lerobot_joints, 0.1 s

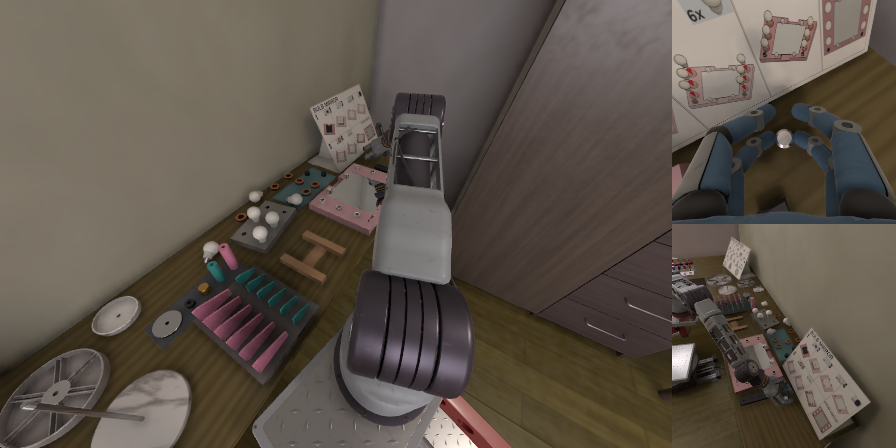R joints 58 72 50 57 33 7, 879 -698 33, 68 -23 -69, -31 -95 1, 17, tips 18 -17 146, 18 17 147, -18 18 147, -18 -18 147. Torso joints 318. Base. Camera 296 133 571, 49 -50 -72, -71 -70 0
{"j1.pos": 58.1, "j2.pos": 71.7, "j3.pos": 50.5, "j4.pos": 57.4, "j5.pos": 33.1, "j6.pos": 7.0, "grip.pos": 14, "thumb_x.pos": 18.4, "thumb_y.pos": -16.7, "thumb_z.pos": 146.5, "index_x.pos": 18.4, "index_y.pos": 16.7, "index_z.pos": 146.5, "middle_x.pos": -18.4, "middle_y.pos": 18.1, "middle_z.pos": 146.8, "ring_x.pos": -18.4, "ring_y.pos": -17.7, "ring_z.pos": 146.9, "t1.pos": 318.2, "forward.pos": 0.0, "left.pos": 0.0, "turn_left.pos": 0.0}

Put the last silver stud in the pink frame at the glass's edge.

{"j1.pos": 58.1, "j2.pos": 70.9, "j3.pos": 51.3, "j4.pos": 57.5, "j5.pos": 33.0, "j6.pos": 6.9, "grip.pos": 14, "thumb_x.pos": 18.4, "thumb_y.pos": -16.9, "thumb_z.pos": 146.5, "index_x.pos": 18.4, "index_y.pos": 16.6, "index_z.pos": 146.7, "middle_x.pos": -18.4, "middle_y.pos": 13.1, "middle_z.pos": 145.8, "ring_x.pos": -18.4, "ring_y.pos": -13.8, "ring_z.pos": 145.9, "t1.pos": 318.1, "forward.pos": -0.2, "left.pos": 0.0, "turn_left.pos": 0.0}
